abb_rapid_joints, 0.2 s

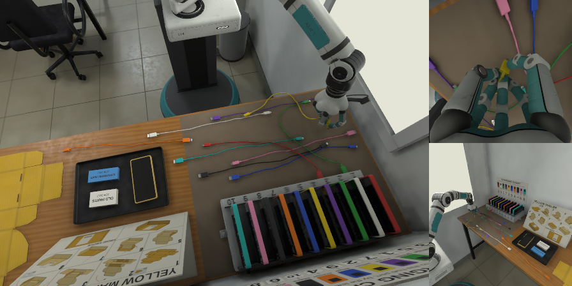R joints -34 51 64 -1 53 112, 670 410 866, 18 10 -98, 23 -97 -5, 4, tips 0 -11 146, 31 -11 145, 3 8 145, 9 -5 142, -3 -1 149. Torso joints 595. Base. Camera 981 -56 1599, -38 6 -92, 20 98 -2
MoveAbsJ [-34.3,51.3,64.2,-1.5,52.7,112.2], vmax, fine, tool0;
g_MoveTo 4.2;
Set_thumb [0.0,-11.3,145.8];
Set_index [31.0,-11.2,144.6];
Set_middle [2.5,8.1,145.3];
Set_ring [9.4,-4.8,142.2];
Set_little [-2.7,-0.6,148.8];
Set_torso [595.2];
Set_base [0.0,0.0,0.0];

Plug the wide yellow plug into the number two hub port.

MoveAbsJ [-35.2,50.6,67.0,-0.2,52.2,110.5], vmax, fine, tool0;
g_MoveTo 0.0;
Set_thumb [0.0,-5.3,142.8];
Set_index [28.0,-9.2,143.6];
Set_middle [-0.5,0.1,141.3];
Set_ring [7.4,-9.8,141.2];
Set_little [11.3,3.4,140.8];
Set_base [-0.1,0.0,0.0];
